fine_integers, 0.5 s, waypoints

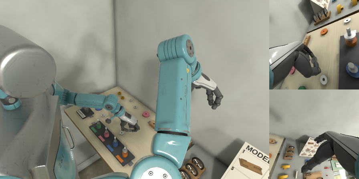R 552 -30 1295, 0 0 -100, 100 0 0, 96, tips 15 -12 123, 21 106 124, 4 106 125. L 417 294 845, 0 1 -100, -96 29 0, 10, tips 18 -29 107, 18 -64 108, 6 -43 69. Base. Camera 261 -415 1670, 19 79 -59, 98 -22 3
55237,-2969,129504,-22210,-22194,29,9600,1502,-1200,12308,2122,10562,12426,404,10632,12533,41741,29376,84529,-18747,25153,56,969,1786,-2879,10652,1762,-6367,10792,614,-4330,6926,0,0,0

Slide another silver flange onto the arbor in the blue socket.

55246,-2974,129501,-22216,-22197,28,9600,1500,-1198,12309,2123,10560,12426,403,10630,12534,33701,25186,88356,-18760,25185,69,0,1829,-3430,10424,1863,-5774,10570,615,-4331,6492,13,-2,-1
